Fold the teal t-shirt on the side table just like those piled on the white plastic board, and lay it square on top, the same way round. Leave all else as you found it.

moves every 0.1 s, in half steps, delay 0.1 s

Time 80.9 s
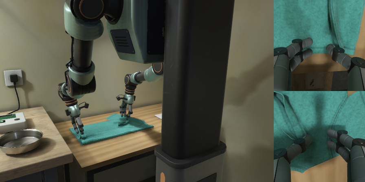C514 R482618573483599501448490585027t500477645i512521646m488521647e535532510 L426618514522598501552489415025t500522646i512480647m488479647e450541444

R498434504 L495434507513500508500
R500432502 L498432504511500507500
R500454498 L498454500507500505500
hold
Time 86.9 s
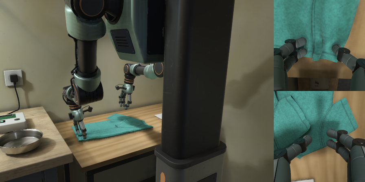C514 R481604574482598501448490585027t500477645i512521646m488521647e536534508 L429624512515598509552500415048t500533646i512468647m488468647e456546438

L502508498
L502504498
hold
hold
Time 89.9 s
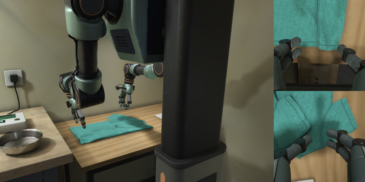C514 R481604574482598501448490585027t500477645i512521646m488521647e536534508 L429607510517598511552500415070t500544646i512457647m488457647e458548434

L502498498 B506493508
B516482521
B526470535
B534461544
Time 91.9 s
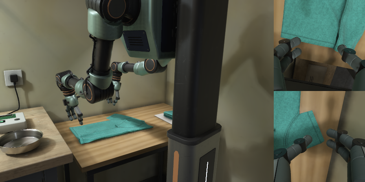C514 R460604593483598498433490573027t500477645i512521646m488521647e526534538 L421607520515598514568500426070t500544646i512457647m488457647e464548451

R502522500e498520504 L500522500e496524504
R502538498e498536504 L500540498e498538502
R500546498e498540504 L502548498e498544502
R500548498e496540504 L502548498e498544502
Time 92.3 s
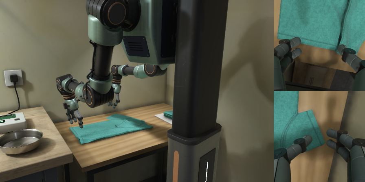C514 R460612593483598498433490573027t500477645i512521646m488521647e526541539 L421615520515598514568500426070t500544646i512457647m488457647e464555451

R500540498e498540502 L502540498e498542502
R502526498e498536502 L500526498e498536502
hold
hold
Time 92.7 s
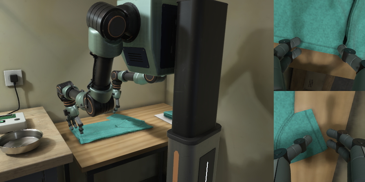C514 R460618594483598498433490573027t500477645i512521646m488521647e526547538 L421621520515598514568500426070t500544646i512457647m488457647e464561451

hold
L502500498
hold
Rt500497500i500503500m500503500 L500498502t500493500i500506500m500507500
R504500498500502498500 L495498509500502502500t500488500i500512500m500512500
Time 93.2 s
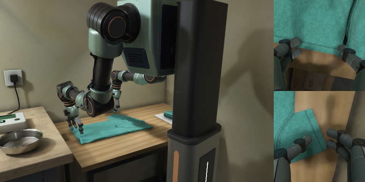C514 R460618594483598498433490573027t500477645i512521646m488521647e526548538 L421621520515598514568500426069t500544646i512457647m488457647e464562451

R506500499500506498500t500498500i500502500 L492498517500506502500t500488500i500512500m500512500
R508500501500508498500 L489498523500508502500t500488500i500512500m500512500
R510502501500508496500 L485498526502508504500t500497499i500503499m500503499
R512502501500508496500 L485498528502508504500t500488497i500510498m500510498
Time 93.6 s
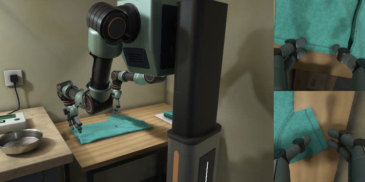C514 R461618594484599499435490576032t500475645i512524647m488524647e526548538 L419621523515598513565500424045t500531646i512469647m488469647e462560454

R512502501498508496500 L484498530500508504500t500496500i500505500m500505500
R512502503498510496500 L482498532500508504500t500490498i500507499m500507499
R512502503501510494500 L482498534502508504500t500501502i500500501m500500501
R512502501501510494500 L482498532502510504500t500502501
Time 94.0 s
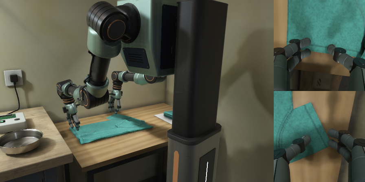C514 R463619595487599499440493580032t500475645i512524647m488524647e526548539 L415621530513598512560502420029t500523644i512477646m488477646e457556460

R512502501500508496500 L482496532502510504500
R510502501500508496500 L485496528500508504500
R510502501500508496500 L487496527500506504500
R508500501500506496500 L489498523502506504500
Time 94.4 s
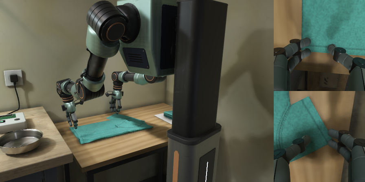C514 R465620596491600500445495584032t500475645i512524647m488524647e526547539 L411621537511599511555504416032t500525645i512476647m488476647e451548468

R508502501500504498500 L492500515
R504506498 L497504506500502502500
R502510496 L500510500
R500514496 L502516496
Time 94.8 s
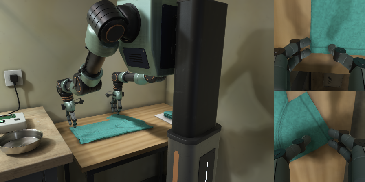C514 R466622596492600500448496585032t500475645i512524647m488524647e526547540 L409622540509599511553505415032t500525645i512476647m488476647e449545471

R502516496 L500516496
R502514498 L502514496
R502510498 L502510498
hold
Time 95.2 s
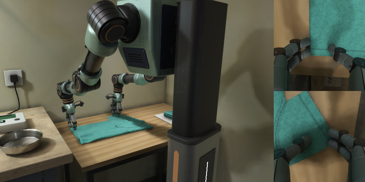C514 R466625596492600500447496585032t500475645i512524647m488524647e525546541 L409625540509599511553505415032t500525645i512476647m488476647e448543471

hold
hold
R502504496t500504500i500495500m500495500 L502504496t500496500i500506500m500505500
R505504494 L505504493
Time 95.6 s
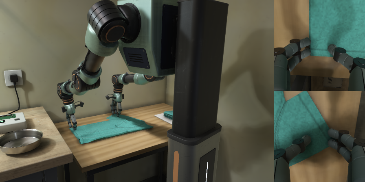C514 R466625596492600500447496585032t500475645i512524647m488524647e525546541 L409625540509599511552505415032t500525645i512476647m488476647e447543472

R505504493i500495500m500495500 Lm500505500
R505502493t500504501i500495500m500495500 L505502493t500496501i500506500m500505500
R505502493i500495500m500495500 L505502493t500496501i500506500m500505500
R505504493t500504500i500495500m500495500 L505504491i500506500m500505500
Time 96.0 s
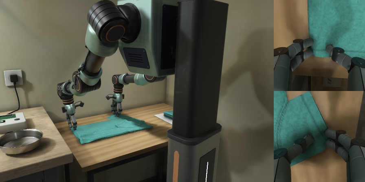C514 R467625595492600500447496585021t500480645i512518647m488518647e526547540 L410625539509599511553505415020t500520645i512483647m488482647e449545470

R505504491t500505500i500495500m500495500 L505504493t500495500i500506500m500506500
R505504491t500505500i500495500m500495500 L505504493t500495500i500506500m500506500
R505504493t500504500i500495500m500495500 L505504493t500495500i500506500m500506500
R505504493t500504500i500495500m500495500 L505504491t500495500i500506499m500506499
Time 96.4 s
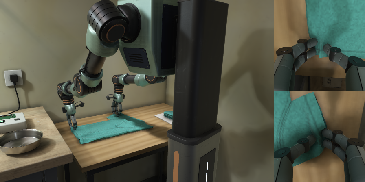C514 R467625594492600500447495585010t500486645i512512647m488513647e527549538 L411625538509599511553505415008t500514645i512490647m488488647e450546469

R507504491t500504500i500495500m500495500 L507504491t500495500i500506499m500506499
Rt500504500i500495500m500495500 L507504491t500495500i500506500m500506500
Rt500504501i500494500m500495500 Lt500496500
Rt500504501i500494500m500495500 Lt500495500i500506499m500506500
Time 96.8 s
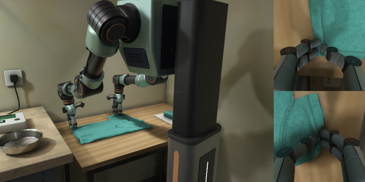C514 R468625593492600501447495585001t500490645i512508647m488508647e527550537 L411625538509599511553505415000t500510645i512494647m488492647e451548468

Rt500505500i500494500m500495500 Lt500499499m500507499
R502504496t500501499i500495499m500494499 Lt500492497i500508497m500507497
Rt500513494i500490495m500490496 Lt500481490i500517492m500515492
Rt500524487i500482490m500482491 Lt500471483i500524486m500522487
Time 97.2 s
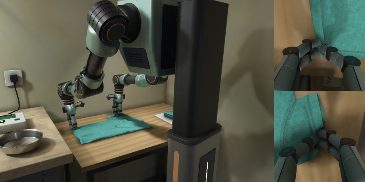C514 R468625593492600501447495585000t500490646i512504648m488505647e527550537 L411625538509599512553505415000t500510646i512496648m488495647e451548468

Rt500531480i500476485m500477486 Lt500470481i500525485m500523486
R504504496t500530481 Lm500523487
Rm500478487
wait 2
R504496496 L503500494502500500500
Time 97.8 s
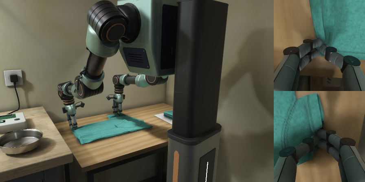C514 R468625593492600500447495585000t500493645i512503647m488503646e527550537 L411625538509599511553505415000t500508645i512497647m488495647e451548468

R504486496500500502500 L503496494504500500500
R504476496500500504500 L503490494506500501500
R505468494500500504500 L503484494506500501500
R505460491501500506500 L505482494508502501500t500476486i500520489m500519490
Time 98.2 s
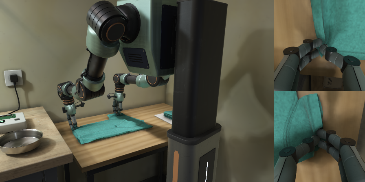C514 R468622593490600500448495585000t500493645i512503647m488503646e529552536 L411624537508599514553508415000t500508645i512497647m488495647e453550466

R507458489501500506500 L503480494510502501500t500481490i500515492m500515493
R512454485501500506500 L505478493512500501500t500485493i500512494m500511495
R512454481499500508500 L505476493512500501500
R515452476501500508500 L505476491512500501500
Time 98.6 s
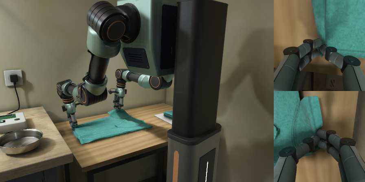C514 R470612590485599501448492585000t500493645i512503647m488503646e534556531 L412620536507597522552515416000t500508646i512498647m488495647e457555461

R517454472501500508500i500476486 L505478489512502501500
R520456466501498508500 L506480487512502501500
R522460464499498508500 L508482485514500502500
R525464461501498508500 L508482485514500504500
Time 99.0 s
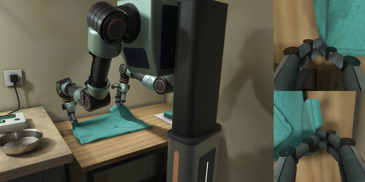C514 R473604585480598501448488584000t500493645i512503647m488503646e538560527 L413616535507595529551522417000t500508646i512498647m488495647e459558457

R527470459501500508500 L510484485514502504500
R527474455499500508500 L510486485512502501500
R527478455499500508500 L510490483512502501500
R528486453501498508500 L508492483512502501500
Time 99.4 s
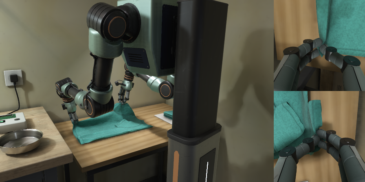C514 R479598575473596502449484584000t500493645i512503647m488503646e546565518 L415613532505592539550531419000t500508646i512498647m488495647e464563449

R530490451501498508500 L510494483514502504500
R532496451501498508500 L510496481514502504500
R529500453501498508500 L510498481514502502500
R529506453499498508500 L508502483514502502500
